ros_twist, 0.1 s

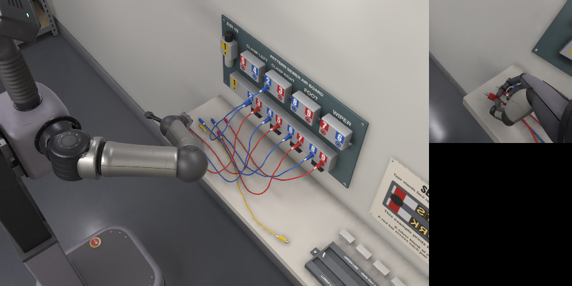R 454 17 29, -10 41 -91, 97 25 0, 1, tips 14 29 90, 17 47 92, 5 37 53, -9 36 47. Base. Camera -62 -953 1269, 36 52 -77, 80 -60 -4

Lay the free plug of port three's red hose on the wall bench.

twist: {linear: {x: -0.018, y: -0.044, z: 0.111}, angular: {x: 0.06, y: 0.06, z: -0.46}}
gripper: {position: 0.000}
thumb: {thumb_x: 0.014, thumb_y: -0.004, thumb_z: 0.001}
index: {index_x: 0.000, index_y: 0.000, index_z: 0.000}
middle: {middle_x: 0.000, middle_y: 0.010, middle_z: -0.009}
ring: {ring_x: 0.000, ring_y: 0.000, ring_z: 0.000}
cmd_vel: {linear: {x: 0.000, y: 0.000}, angular: {z: 0.00}}
